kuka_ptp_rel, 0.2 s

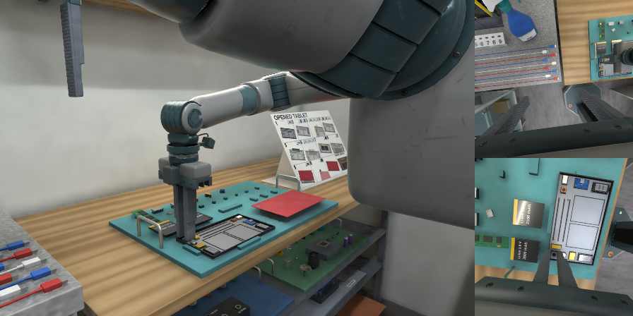R joints 83 10 -99 102 81 -82 5, 508 53 34, 0 0 -100, -100 3 0, 17. L joints 123 67 -95 122 -65 104 -122, 439 366 350, 0 0 -100, 0 -100 0, 128. Torso joints 693. Base. Camera -35 497 345, 65 -74 -20, -75 -66 0

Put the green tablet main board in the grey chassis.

R: PTP_REL {A1 1.01, A2 0.10, A3 0.84, A4 0.29, A5 1.17, A6 -0.77, A7 -0.08}
